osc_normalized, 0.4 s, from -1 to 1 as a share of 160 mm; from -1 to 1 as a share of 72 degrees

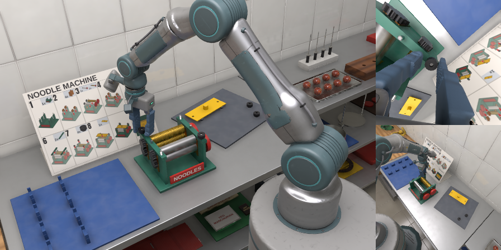R 634 98 144, 8 2 -100, 95 29 8, 34. Base. Camera -326 705 928, 62 -54 -57, -68 -73 -5

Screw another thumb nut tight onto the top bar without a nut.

[-0.056, 0.056, 0.001, 0.002, 0.001, 0.667, 0.24, 0.000, 0.000, 0.000]
